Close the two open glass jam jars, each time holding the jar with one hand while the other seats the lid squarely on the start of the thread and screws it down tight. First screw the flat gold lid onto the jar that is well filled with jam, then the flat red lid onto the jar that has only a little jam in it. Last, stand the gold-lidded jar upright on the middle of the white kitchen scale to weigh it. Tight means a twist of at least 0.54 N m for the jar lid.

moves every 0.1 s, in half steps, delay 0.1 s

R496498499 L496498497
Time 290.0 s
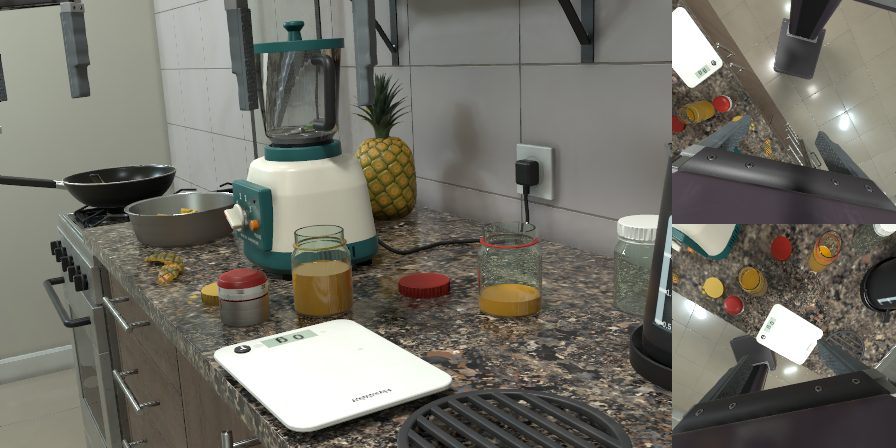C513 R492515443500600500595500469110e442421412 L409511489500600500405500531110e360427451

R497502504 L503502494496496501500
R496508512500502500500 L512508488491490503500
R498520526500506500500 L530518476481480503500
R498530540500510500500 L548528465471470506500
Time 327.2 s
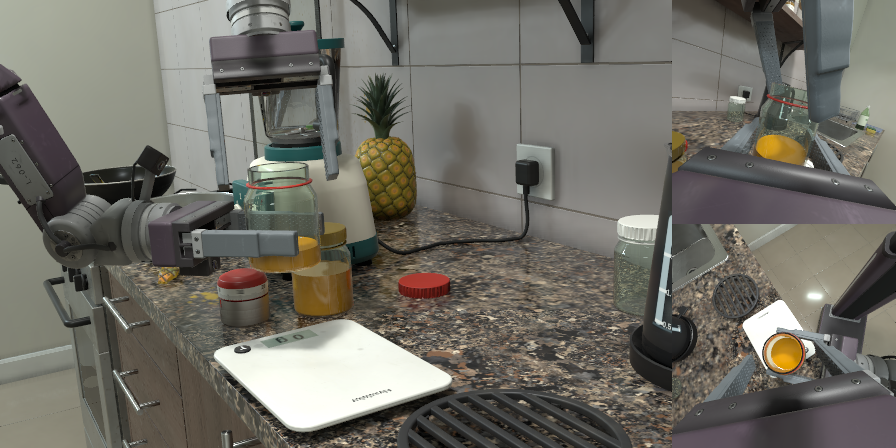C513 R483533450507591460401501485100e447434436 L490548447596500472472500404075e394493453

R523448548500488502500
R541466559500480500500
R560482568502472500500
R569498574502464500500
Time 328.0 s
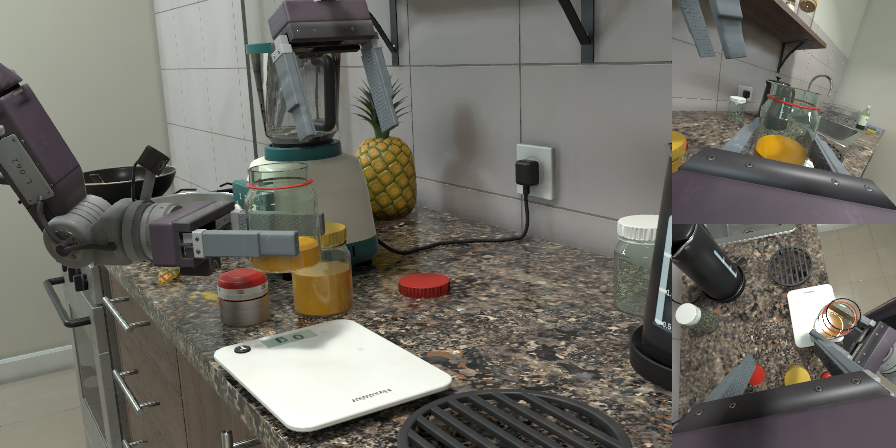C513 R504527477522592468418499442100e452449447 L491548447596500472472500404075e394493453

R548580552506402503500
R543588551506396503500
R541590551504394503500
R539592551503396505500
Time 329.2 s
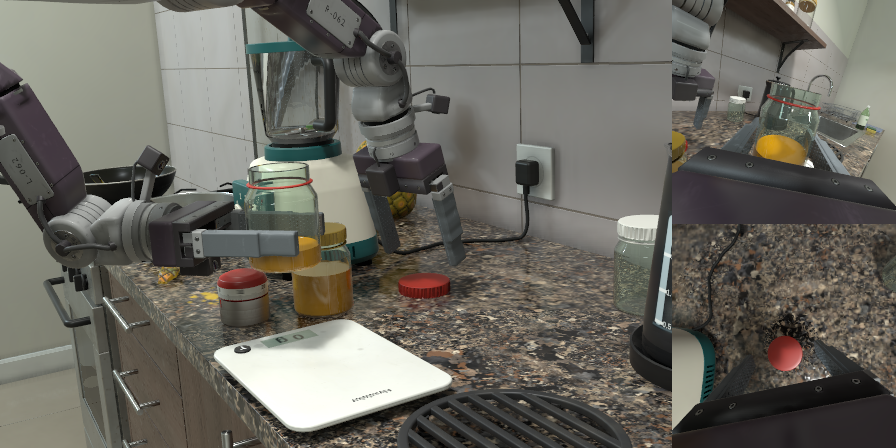C513 R525571502522595521570500428100e468479447 L490548447596500472472500404075e394493453

hold
hold
R498504500
R498514500
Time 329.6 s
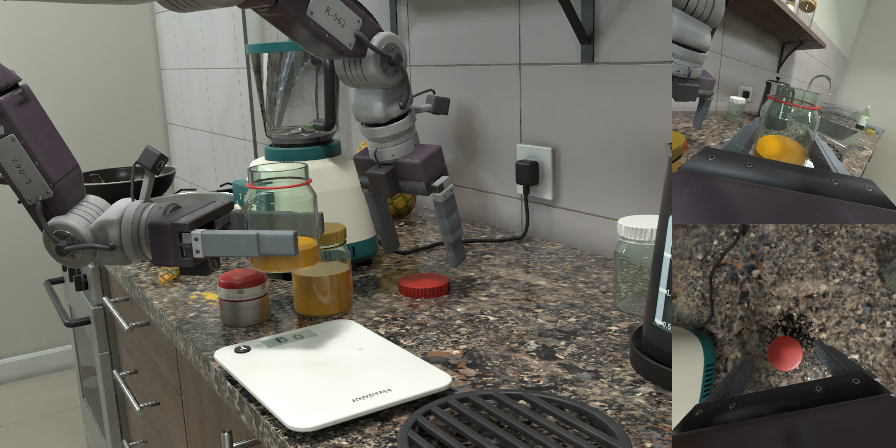C513 R525571502522595522570500429100e468479446 L490547447596500472472500404075e394493453

R496526497
R494532497500500498500
R494534499
R496528501
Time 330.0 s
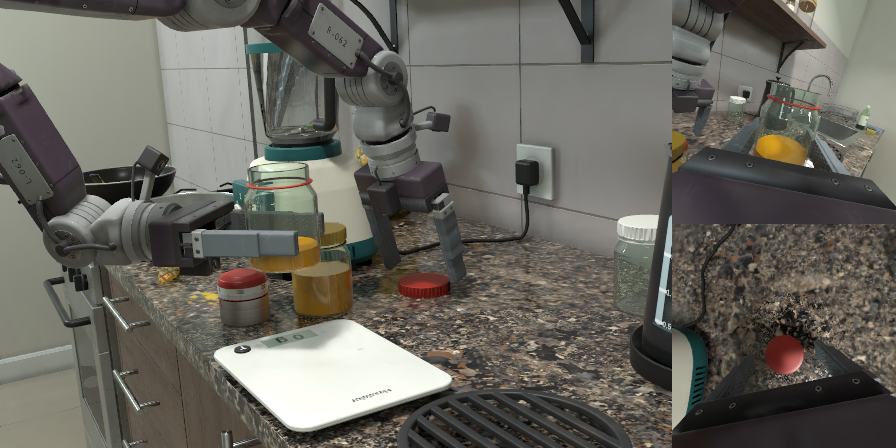C513 R525577502522595522570500429100e468484447 L490548447596500472472500404075e394493453

R498518500
R498508500
R498502498
hold
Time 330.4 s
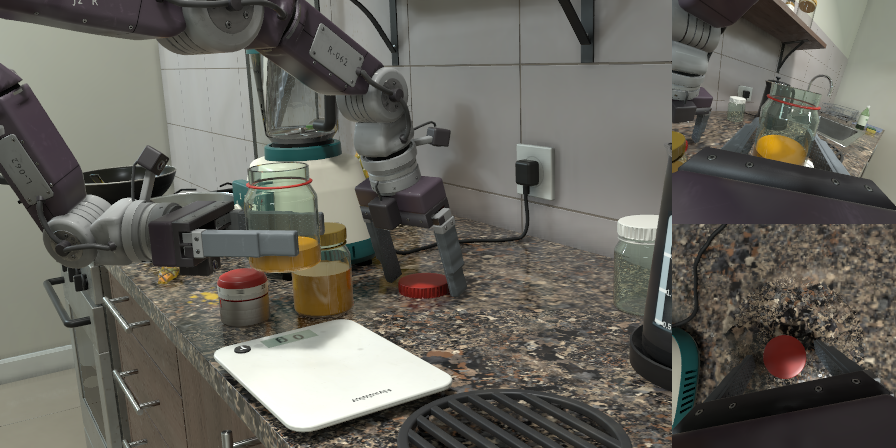C513 R525581502522595522570500429100e468489447 L490548447596500472472500404075e394493453

hold
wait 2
R496496499500500500460
R496496499500500500460
R496496497500500500460
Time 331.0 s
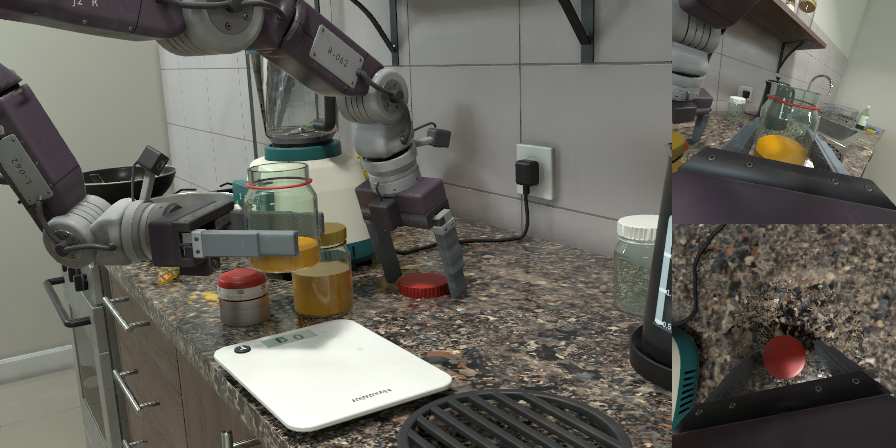C513 R525581502522595522570500429100e468490447 L490548447596500472472500404075e394493453

R496498497500500500460
R496498497500500500490
R496498497500500500490
R496498497500500500490
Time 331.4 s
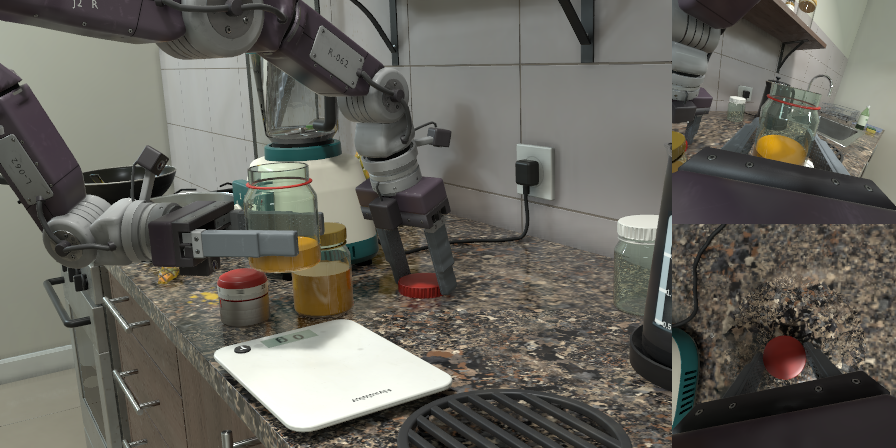C513 R525581502522595522570500429067e468491447 L490548447596500472472500404075e394493453

hold
hold
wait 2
R496488497
R494476497
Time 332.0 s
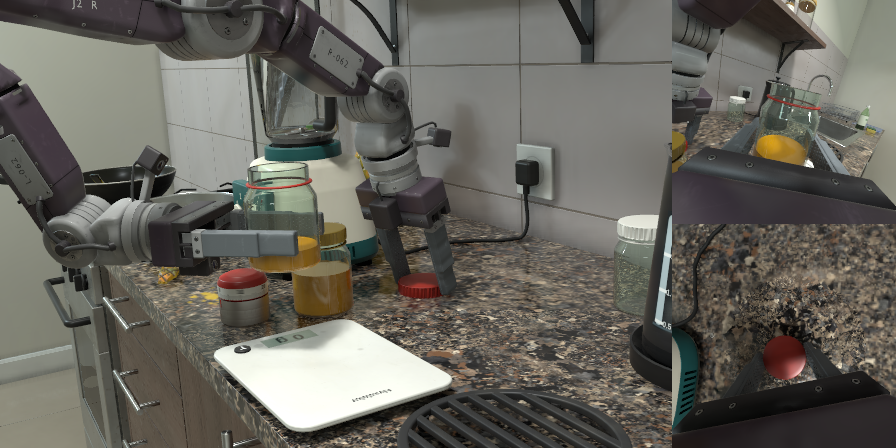C513 R525581502522595521570500429067e468491447 L490548447596500472472500404075e394493453

R491458493500490500500
R487444490500478500500
R479428480500458500500
R472420473500438500500
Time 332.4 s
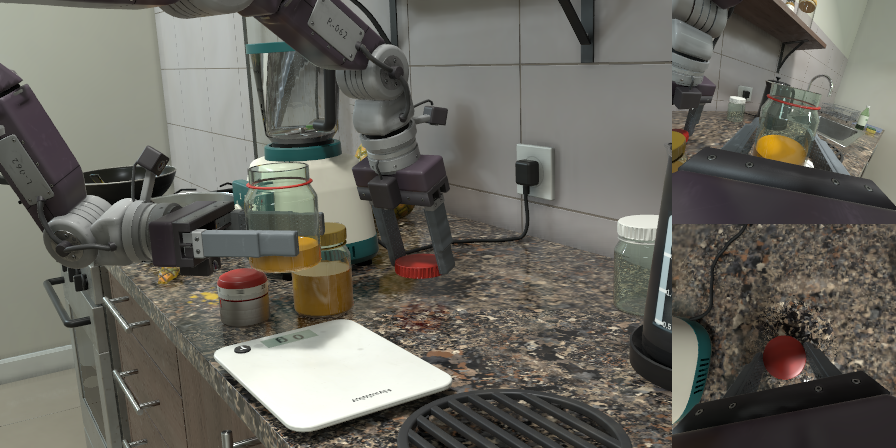C513 R524573501520595524578500437067e468481446 L490548447596500472472500404075e394493453

R465414464500420500500
R460414459498408502500
R458414459498402502500
R456416459500400502500
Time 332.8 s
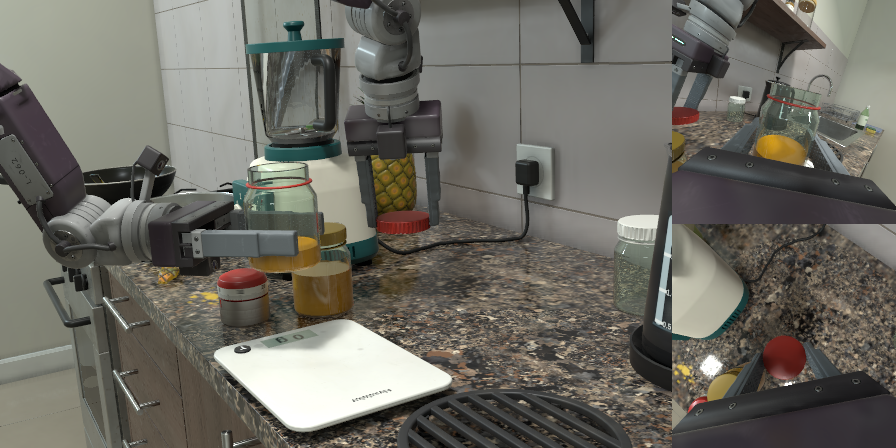C513 R517555494504595531600499491067e469462439 L490547447596500472472500404075e394493453

R456416457500400502500
R457416455500400502500
R457416451498400502500
R457416449498402502500
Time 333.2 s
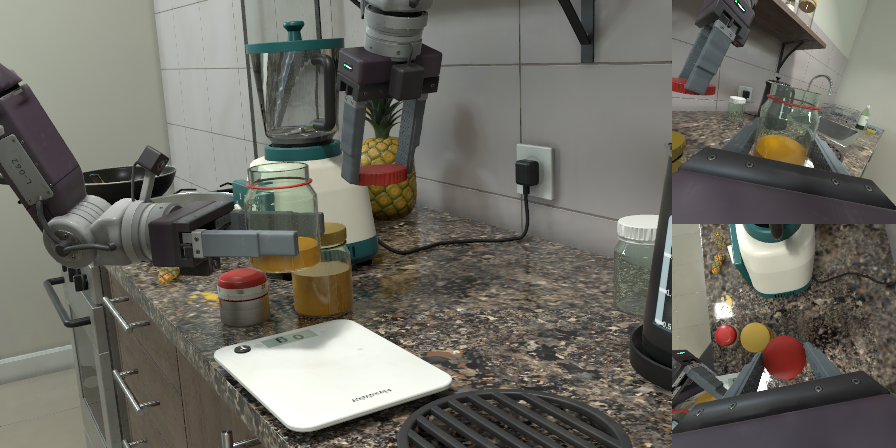C513 R509538486483595526581499558067e470455433 L490548447596500472472500404075e393493453

R456424444498408502500
R455436440498416502500
R450452433498428502500
R443468426498442502500
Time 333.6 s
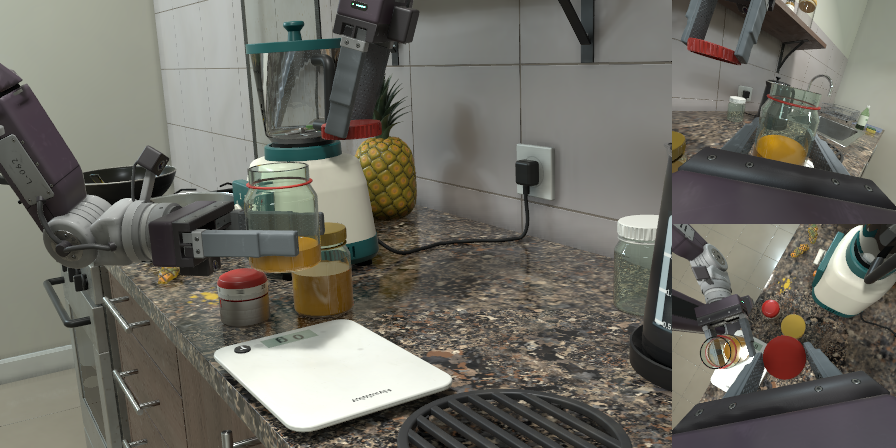C513 R501524474471595510531499595067e468450432 L490548447596500472472500404075e393493453

R440482420498454500500
R438492417498462500500
R441502422498468502500
R448508431498474502500
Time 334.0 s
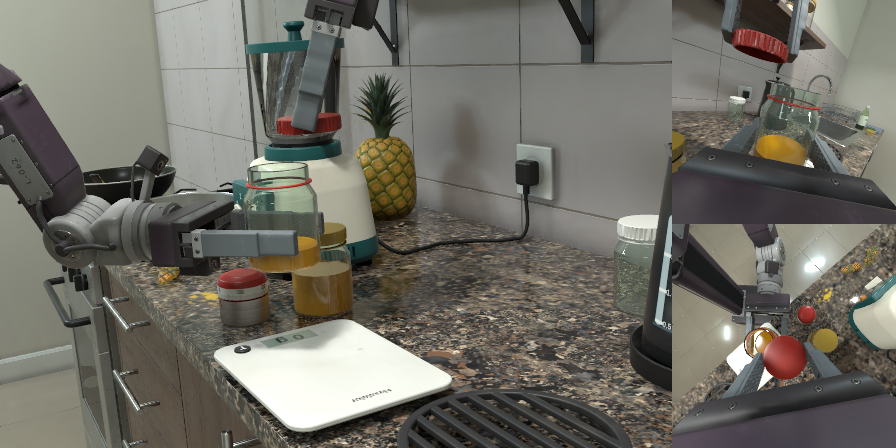C513 R489521458470595501499499600067e460436425 L490547447596500472472500404075e393493453

R462514447498480502500
R473518463498486500500
R485520479498492500500
R493514491500496500500
